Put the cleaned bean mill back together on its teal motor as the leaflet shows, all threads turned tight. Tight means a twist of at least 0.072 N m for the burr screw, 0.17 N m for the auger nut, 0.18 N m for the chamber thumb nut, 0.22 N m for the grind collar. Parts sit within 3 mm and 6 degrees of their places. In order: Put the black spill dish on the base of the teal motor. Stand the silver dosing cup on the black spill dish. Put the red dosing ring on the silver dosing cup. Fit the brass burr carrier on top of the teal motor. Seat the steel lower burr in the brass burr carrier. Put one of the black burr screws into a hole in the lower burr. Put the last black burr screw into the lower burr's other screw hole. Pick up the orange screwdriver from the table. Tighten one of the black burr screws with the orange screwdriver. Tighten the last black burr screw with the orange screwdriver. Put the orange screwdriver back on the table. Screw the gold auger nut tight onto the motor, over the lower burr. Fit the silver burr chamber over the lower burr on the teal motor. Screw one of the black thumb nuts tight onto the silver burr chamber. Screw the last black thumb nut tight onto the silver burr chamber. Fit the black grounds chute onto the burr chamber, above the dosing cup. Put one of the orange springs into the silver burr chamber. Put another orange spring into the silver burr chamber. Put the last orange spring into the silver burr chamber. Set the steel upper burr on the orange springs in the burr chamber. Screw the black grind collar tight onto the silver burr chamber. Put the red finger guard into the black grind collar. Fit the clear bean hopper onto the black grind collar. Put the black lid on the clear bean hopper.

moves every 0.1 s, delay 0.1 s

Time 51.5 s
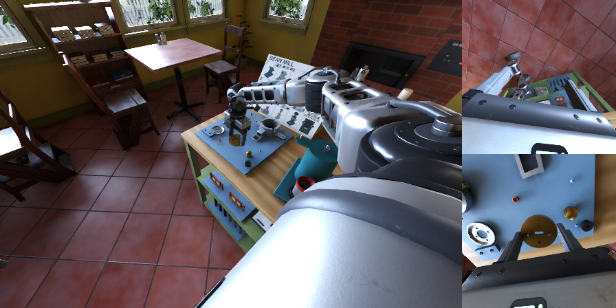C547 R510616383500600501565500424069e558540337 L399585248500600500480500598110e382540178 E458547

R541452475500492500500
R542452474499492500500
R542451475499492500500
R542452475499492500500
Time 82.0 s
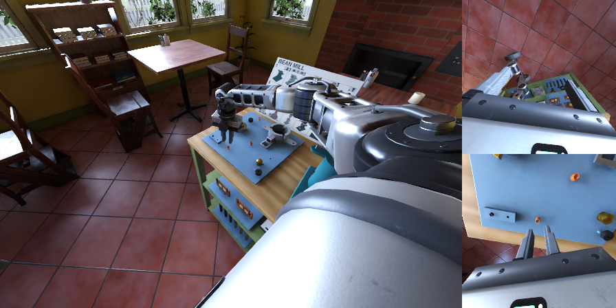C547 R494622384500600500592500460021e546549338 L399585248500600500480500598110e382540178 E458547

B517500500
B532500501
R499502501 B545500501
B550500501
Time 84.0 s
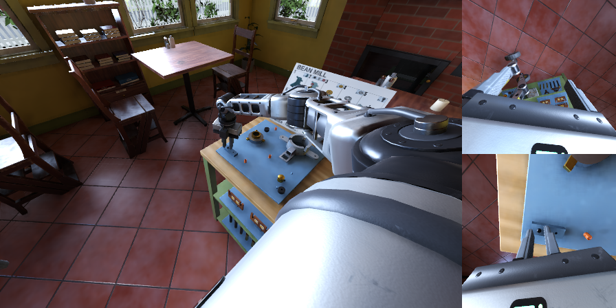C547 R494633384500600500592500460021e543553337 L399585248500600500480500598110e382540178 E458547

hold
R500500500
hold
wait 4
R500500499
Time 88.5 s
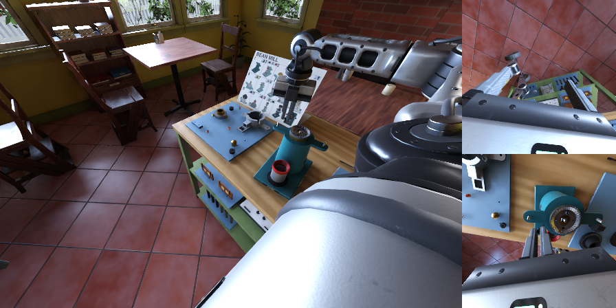C547 R545583370500600500592500460007e594525315 L399585248500600500480500598110e384540177 E458547

B472500500
B484500500
B494500500
hold
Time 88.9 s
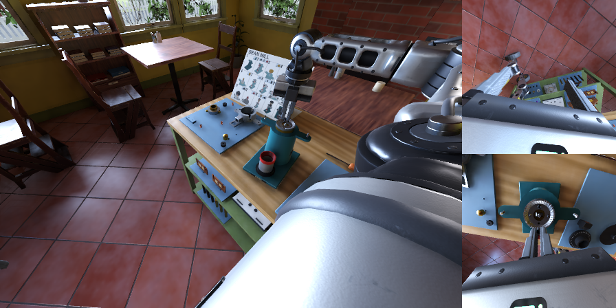C547 R545583370500600500592500460007e593525316 L399585248500600500480500598110e382540179 E458547

hold
hold
hold
R501506500
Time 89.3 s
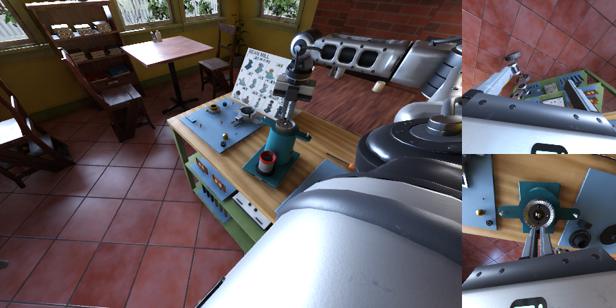C547 R545583369500600500592500460007e593525316 L399585248500600500480500598110e382540178 E458547

R501511501
R501512501
R500511500
R500506500
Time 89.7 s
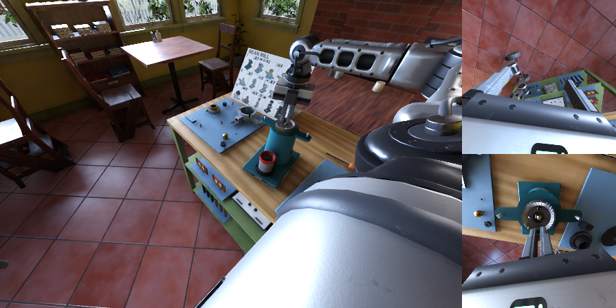C547 R545587370500600499592500460007e593525316 L399585248500600500480500598110e382540178 E458547

R500502500
hold
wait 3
R500499501
hold
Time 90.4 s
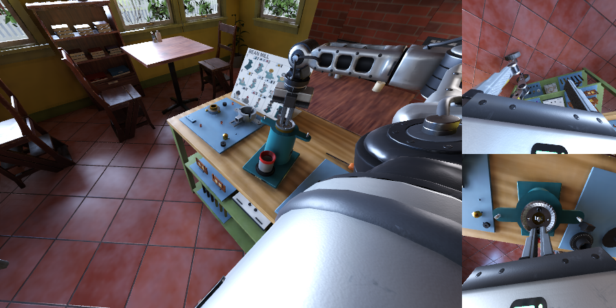C547 R545588370500600500592500460007e593525316 L399585248500600500480500598110e382540178 E458547

R499500501
hold
R500500500
hold
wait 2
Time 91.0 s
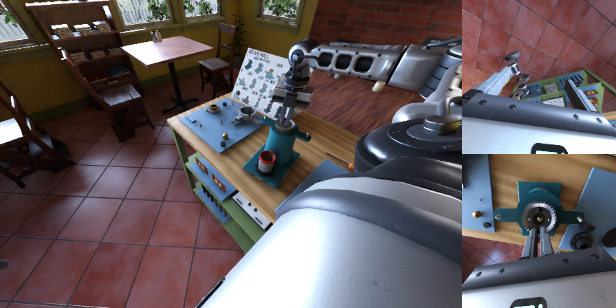C547 R545588370500600500592500460007e593525317 L399585248500600500480500598110e382540178 E458547

R501502500
R501504500
R500505500
R500505500
R500504500
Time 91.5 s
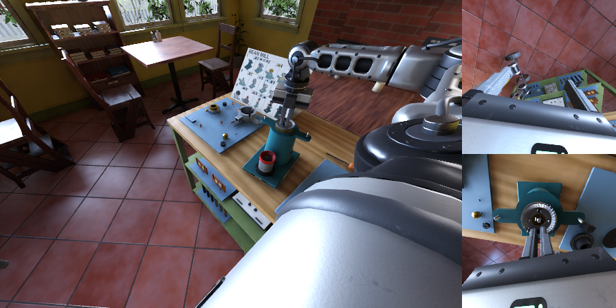C547 R545590370500600500592500460007e593525317 L399585248500600500480500598110e382540178 E458547

hold
hold
hold
R500500500500500500510
R500500500500500500508
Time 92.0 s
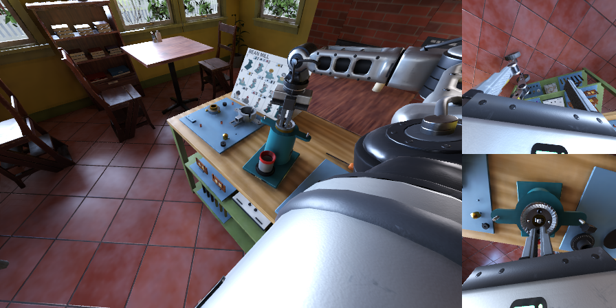C547 R545590370500600500592500460007e593525317 L399585248500600500480500598110e382540178 E458547

hold
hold
hold
hold
R500490500
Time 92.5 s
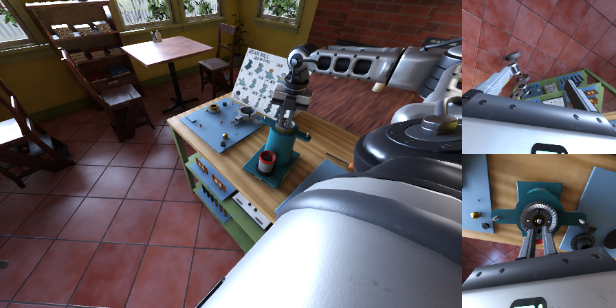C547 R545590370500600499592500460015e593525317 L399585248500600500480500598110e382540178 E458547

R503481500500502500500
R517479498500511501500
R534484497501522501500
R550492496502532501500
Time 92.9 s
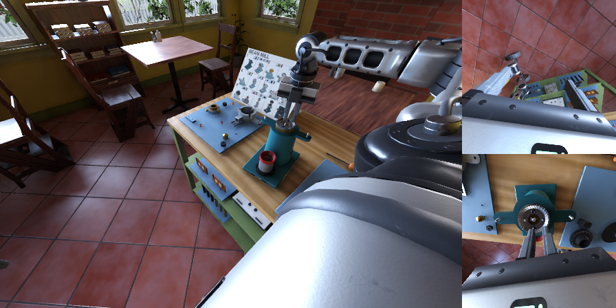C547 R555582369499600501580501440015e597522312 L399585248500600500480500598110e382540178 E458547

R560502495502539502537
R563513495502542502500e517488468
R560523495502543501500e512493475
R555533496502543501500e507495484
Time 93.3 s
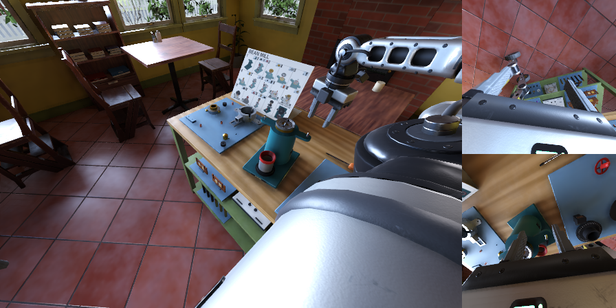C547 R582589367498600505528505404052e604517298 L399585248500600500480500598110e382540178 E458547

R552540496503543500500e504497490
R551543496503542499500e501500498
R551543496503542499500e499504504
R550543496503542499500e497508509
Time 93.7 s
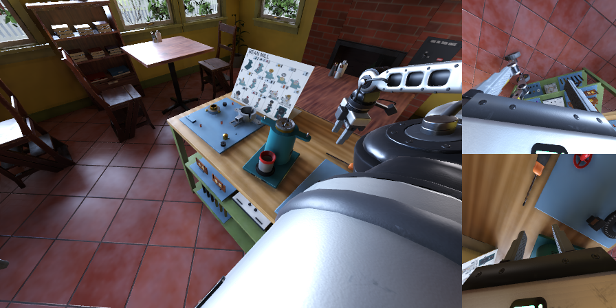C547 R602606365502600508472508404052e605517297 L399585248500600500480500598110e382540178 E458547

R548542496503540498500e495512514
R542536496502534498500
R532527497502527499500
R517515499501515499500
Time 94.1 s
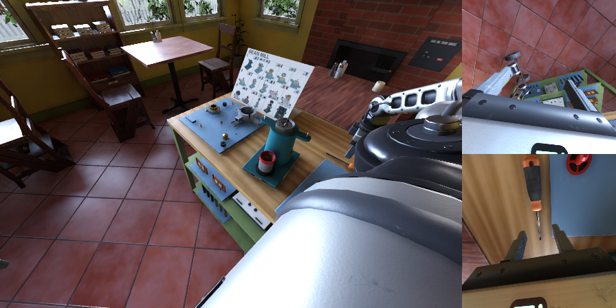C547 R620621363509599508428512432052e602522303 L399585248500600500480500598110e382540178 E458547

R505504500
hold
hold
R500500500500500500500
B491500500
